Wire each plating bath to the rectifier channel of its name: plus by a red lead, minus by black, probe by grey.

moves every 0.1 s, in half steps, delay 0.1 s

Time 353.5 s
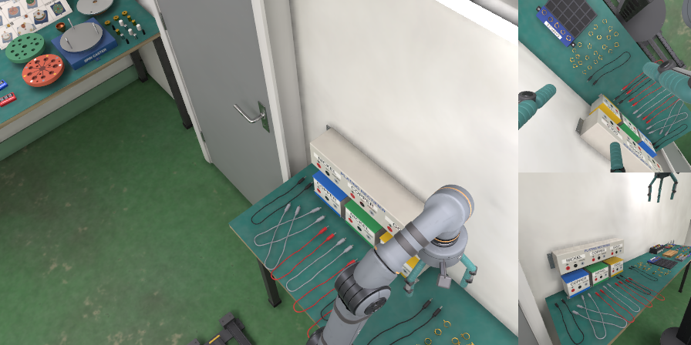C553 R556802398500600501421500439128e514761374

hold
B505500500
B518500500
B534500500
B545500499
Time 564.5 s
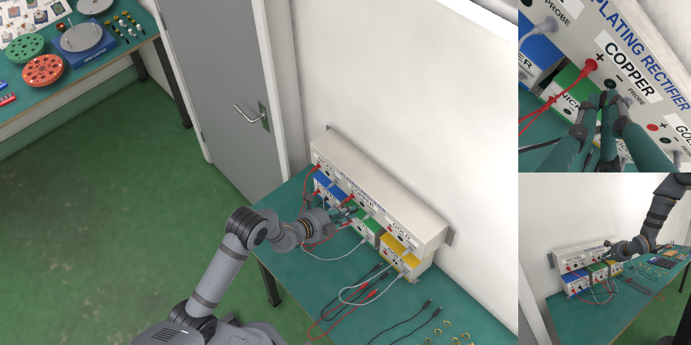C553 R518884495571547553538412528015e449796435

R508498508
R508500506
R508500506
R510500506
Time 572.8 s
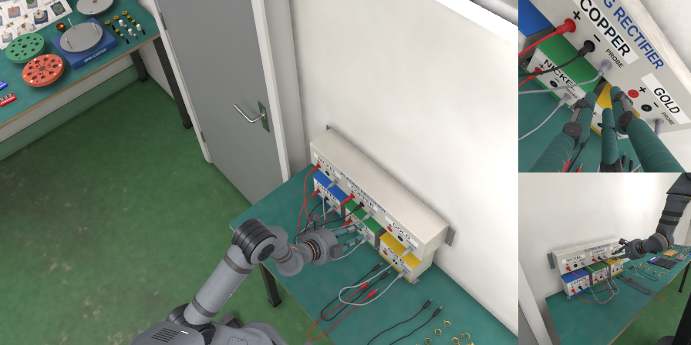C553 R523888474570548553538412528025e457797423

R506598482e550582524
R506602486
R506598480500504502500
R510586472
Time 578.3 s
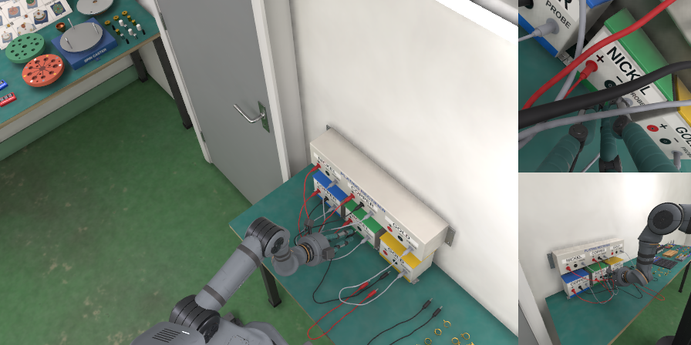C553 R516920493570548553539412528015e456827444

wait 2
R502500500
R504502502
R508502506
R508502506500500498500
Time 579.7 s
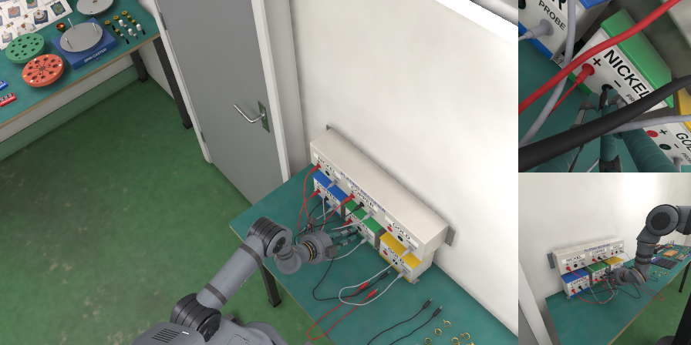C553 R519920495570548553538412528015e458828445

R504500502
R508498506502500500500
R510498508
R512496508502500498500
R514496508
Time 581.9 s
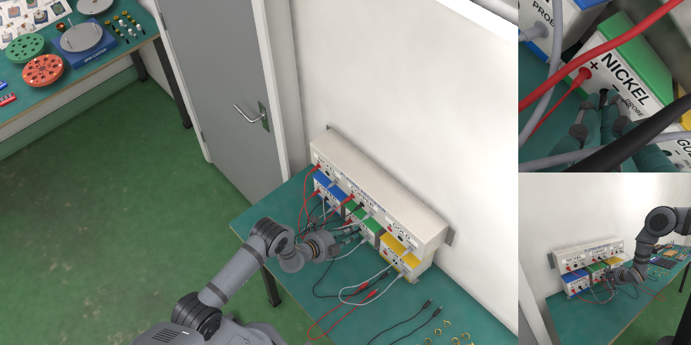C553 R521921496570547553538412528015e459829445

hold
hold
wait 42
R498502498500500500510
hold
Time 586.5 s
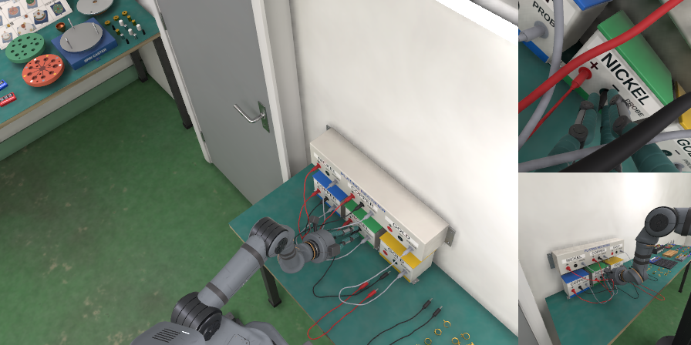C553 R521921496570547553537412528016e459829445

hold
hold
R500498500
R496490494
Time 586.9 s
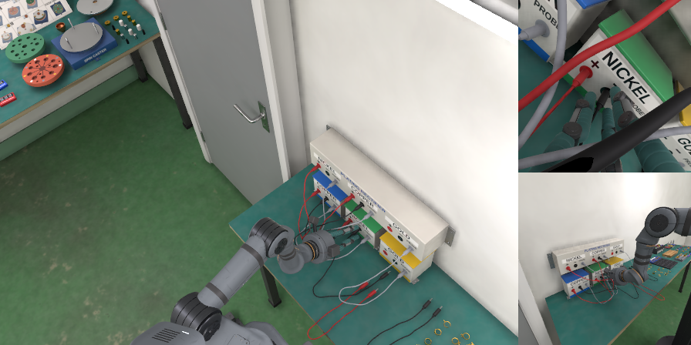C553 R520921496570547553538412528025e459829445

R492478488498500502500
R494468474
R500468458
R512474444500506500500
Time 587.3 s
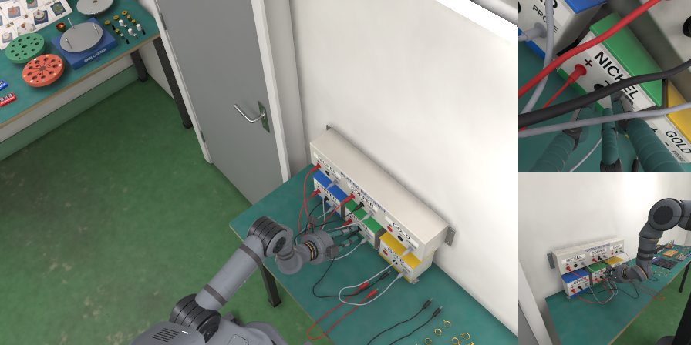C553 R519915490570548553538412529025e459822441

R523482434502512500500
R527494438500516500500
R526500448500518498500
R520504464500516498500
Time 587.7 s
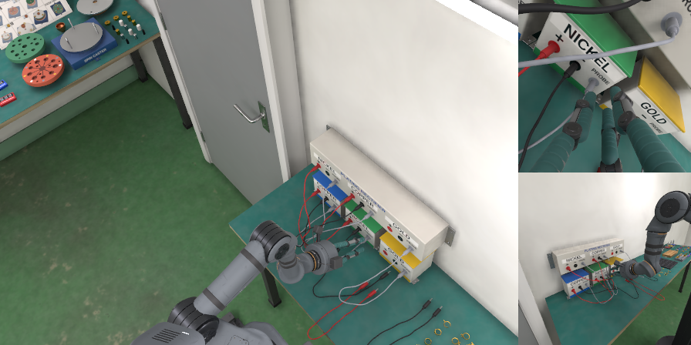C553 R525913477575548545541412524025e461819436

R512506476500512500500
R506504486
hold
hold
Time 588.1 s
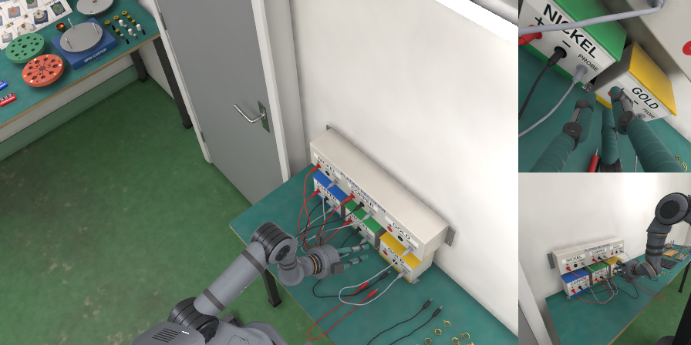C553 R526913473578548541542412522025e461820435

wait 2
R504504486
R508510470500502500500
R506520454
R502528446500502500500
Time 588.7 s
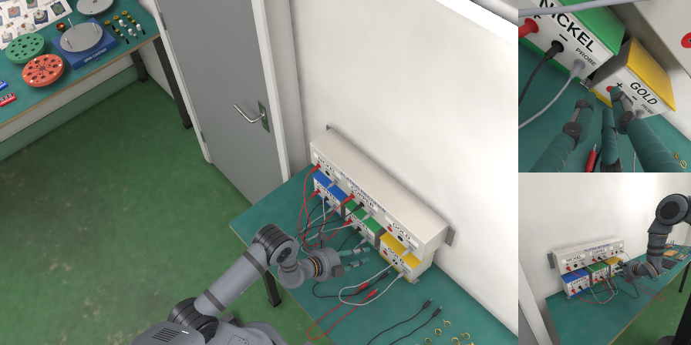C553 R527915469578547541542412521025e464822432

R507524440
R513520442
R520522454500502500500
R524528468e536526484
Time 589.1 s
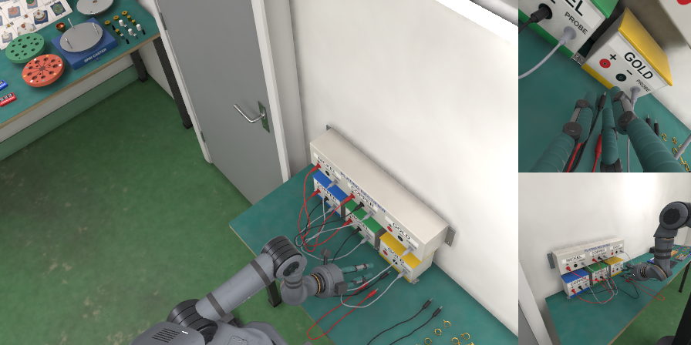C553 R529920456578548540543412521025e470827424

R520528486
R514526498e524522504
R508512502
hold
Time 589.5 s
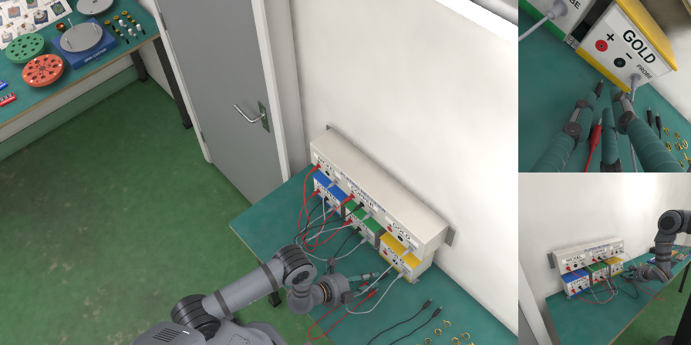C553 R533926454579548539543412521025e475832424

hold
hold
hold
R508502506500494500500
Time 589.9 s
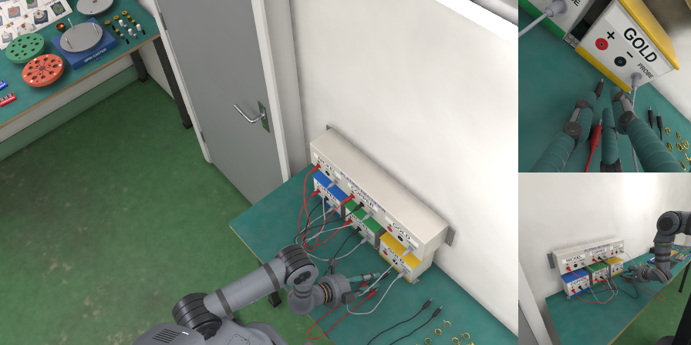C553 R533926454579548539543412521025e475832424

R516504510500490500500
R522506512500488500500
R520508514500486500500
R520508514500486500500
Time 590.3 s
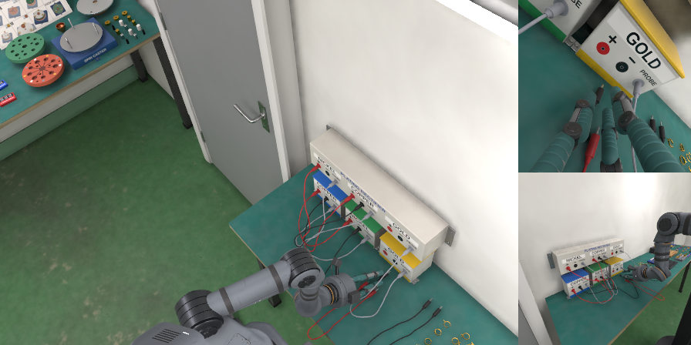C553 R537927457575547546541412524025e480833421

R520510512500486500500
R512516508
R504518502500496502496
R500514500
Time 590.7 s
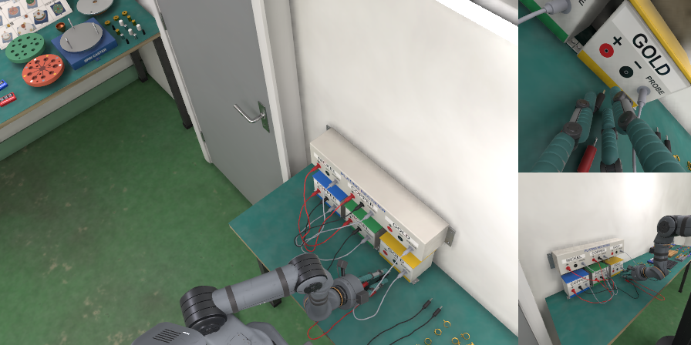C553 R540930458572548551539412527025e483835419

R502508500500500500476
hold
R502502502
R502502502
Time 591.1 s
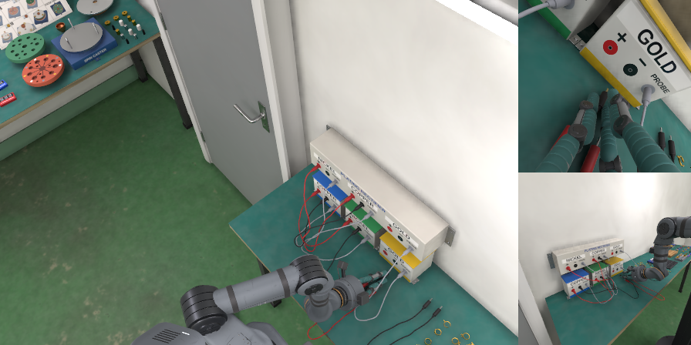C553 R541931458572548551539412527016e484837419

hold
hold
hold
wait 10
R492484502
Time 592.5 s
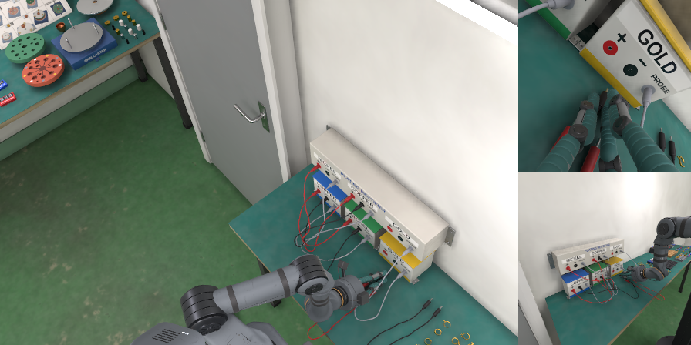C553 R541931458572548551539412527015e484837419

R482466506
R466452518500498500500
R452444528500496498500
R450428532500496498500
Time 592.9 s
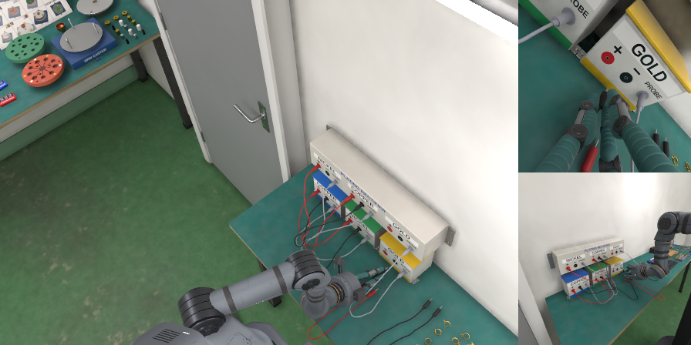C553 R535924461571548552539412528015e478827422

R456414530
R466404522500498500500
R474400516
R478398516
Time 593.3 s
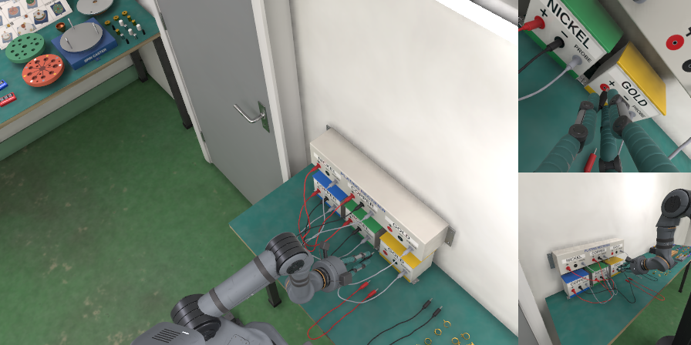C553 R526904466570548553538412529015e468807424

R480398518e450406494
R474408528e448418502
R468420538
R458442554
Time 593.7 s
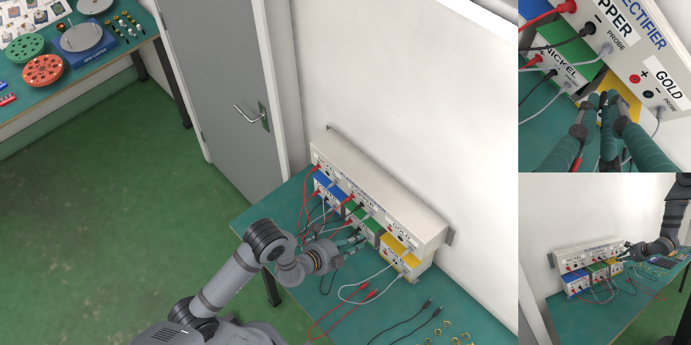C553 R521885470570548553538412529015e459792423

R447458570
R439472579
R437480583
R437488583
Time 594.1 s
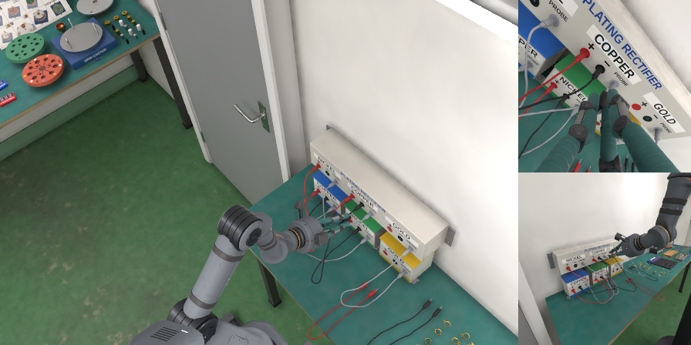C553 R510875484570548553538412529015e445784429

R439492587
R445502588
R451512590
R463522590
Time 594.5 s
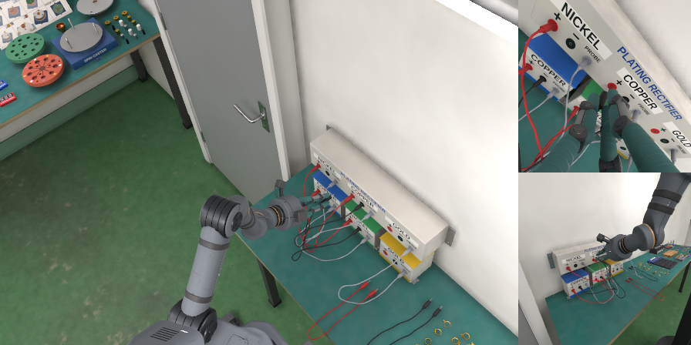C553 R496874503570548553538412529015e433786439

R477530588
R493532574
R504528556
R512520538
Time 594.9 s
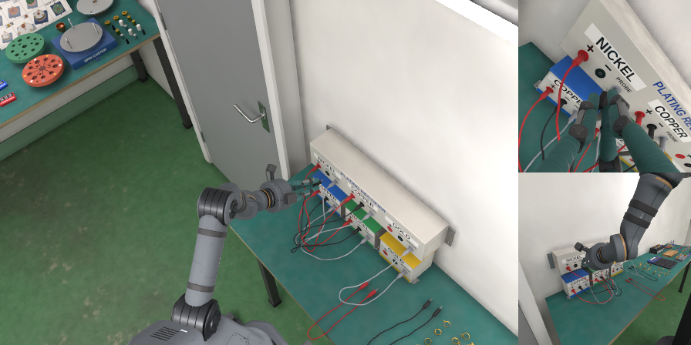C553 R491881524570548552538412529015e430797454

R514512524
R510506512
hold
hold
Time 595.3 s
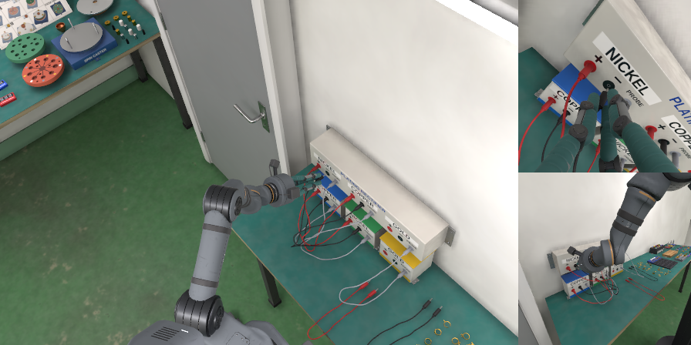C553 R493883529570548553538412529015e432799456

hold
hold
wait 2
R502500500
R504502504
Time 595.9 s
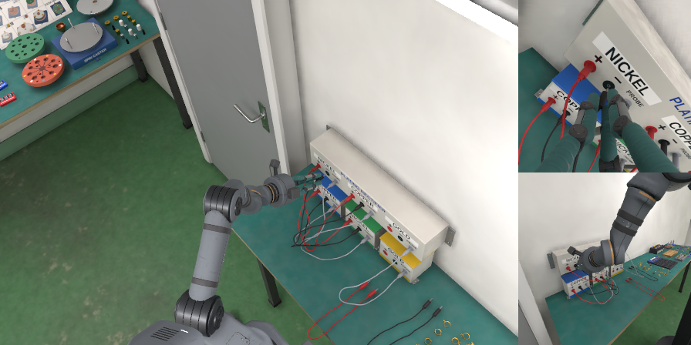C553 R493883528570548553538412529015e432799456

R506504506
R506502508
R508500506
R510500506
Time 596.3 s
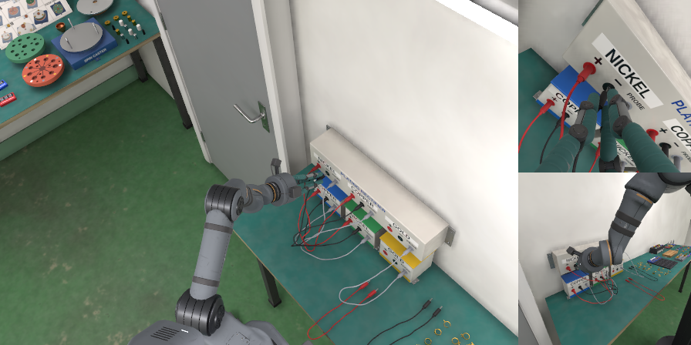C553 R494883530570548553538412529015e433800457

R510498506
R510498506
R514498508502500498500
R516498508
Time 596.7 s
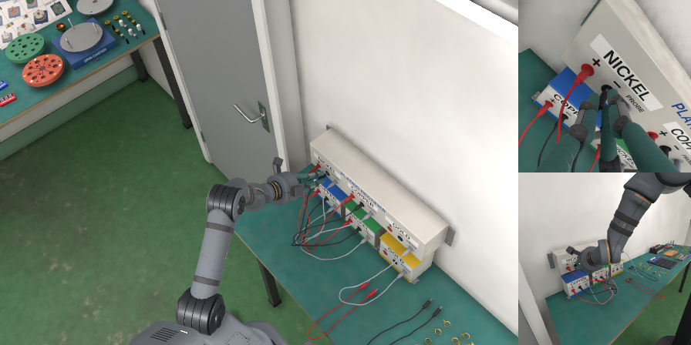C553 R495884531570548553539412529015e434800458

R516496508502502496500
R520496508
R524494510
R526494510504500496500
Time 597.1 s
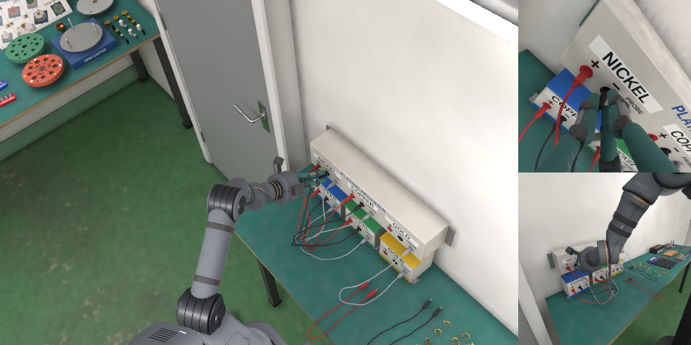C553 R496883531570548553538412529015e435801458

R528494512
R528494510504502496500
R532494512
R538494514506504494500
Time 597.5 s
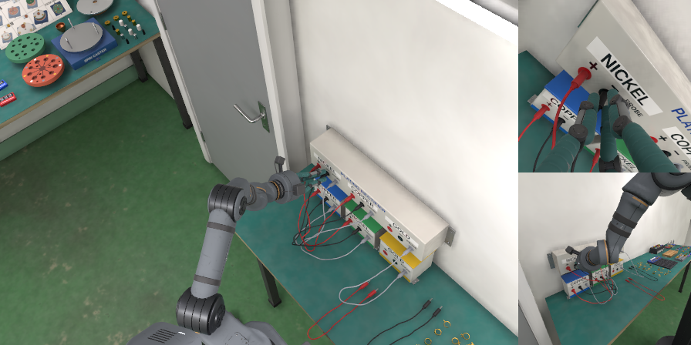C553 R497883532570547553538412528015e435802459

R504504504500500500500
hold
R506504502
hold
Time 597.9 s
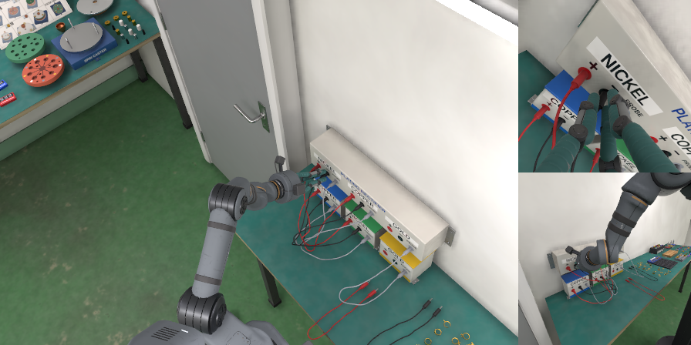C553 R497883532570547554538412528015e435801458

hold
hold
R504504500
R502504500
R500502498
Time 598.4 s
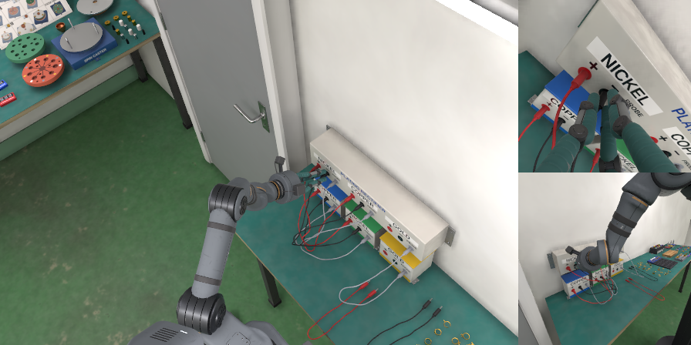C553 R497883532570547554538412528015e435802458

hold
hold
hold
hold
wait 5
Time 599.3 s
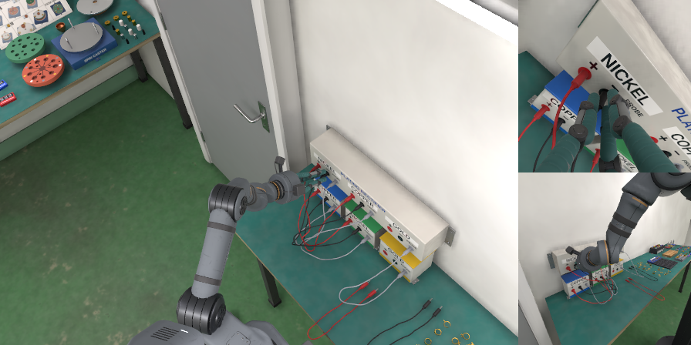C553 R497884532570547554538412528015e435802458

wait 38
R500502500498500502510
hold
hold
hold
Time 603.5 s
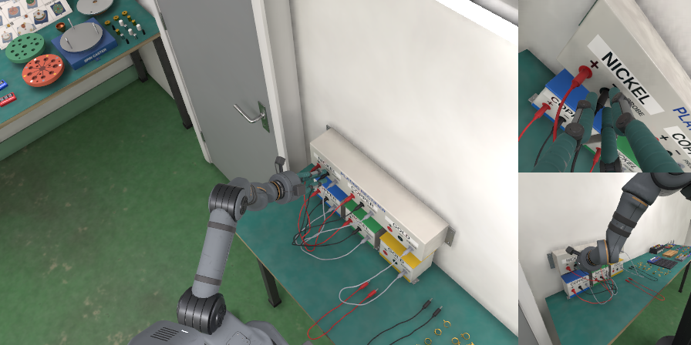C553 R497884532570548553538412529024e435801458

R500498500
R494488492
R484474482
R476468462
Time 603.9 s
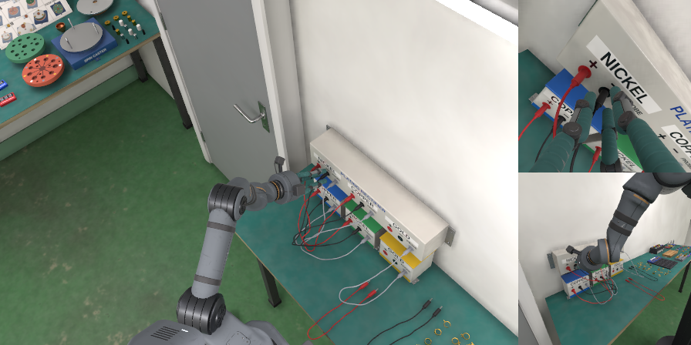C553 R496882531570548553538412529025e434800457

R471474438
R477492418
R485508402
R497520396
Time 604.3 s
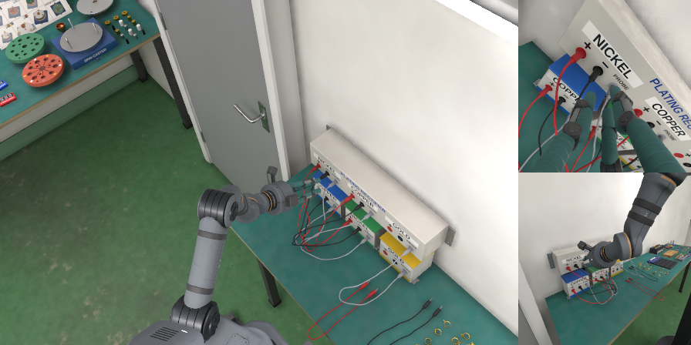C553 R490879513569548554538412529025e430792446

R505528396
R511534398
R517538398
R521546406
